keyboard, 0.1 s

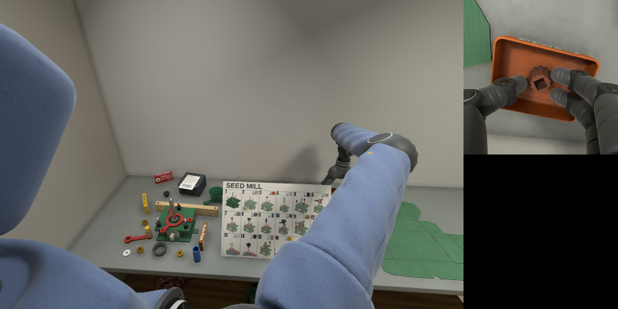R 533 758 875, 1 100 0, -100 1 2, 30, tips 0 -30 176, 15 23 177, -15 24 177. Base. Camera 798, 0 51 86, 100 1 0

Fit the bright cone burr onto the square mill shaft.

> a1 r13 s5 z2
